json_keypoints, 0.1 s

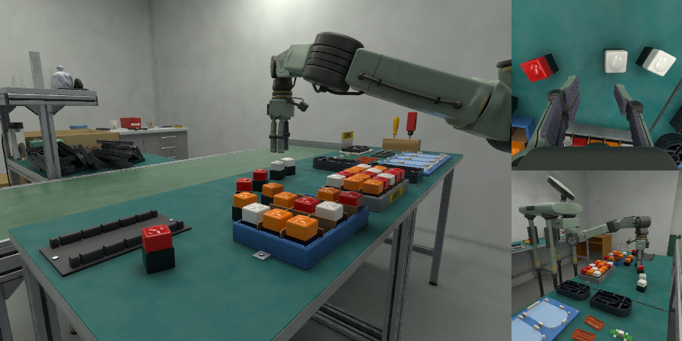R 814 -62 122, -1 0 -100, 21 -98 0, 52. Base. Camera 246 697 241, 65 -73 -21, -74 -67 0
{"arm": {"points": [814.7, -61.4, 241.8, 806.0, -26.6, 121.7, 821.2, -97.1, 121.9]}, "base": [0.0, 0.0, 0.000]}

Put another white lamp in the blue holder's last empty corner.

{"arm": {"points": [845.6, -86.9, 220.8, 837.2, -51.8, 100.8, 853.7, -122.0, 100.8]}, "base": [0.1, 0.1, 0.000]}
